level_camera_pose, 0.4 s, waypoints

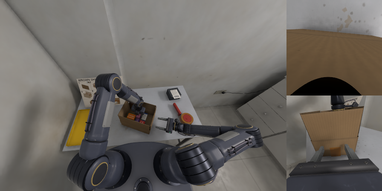R 125 776 310, -92 22 32, 33 1 94, 69. L -42 811 402, 0 100 0, 95 0 -33, 46. Base. Camera 867, 0 79 61, 100 0 0
R531694328408522532533501594069 L489703351500600500595500467046 B500500500

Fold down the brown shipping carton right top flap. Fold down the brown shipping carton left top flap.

R534676323423559527533500595028 L490682351500600500595500467046
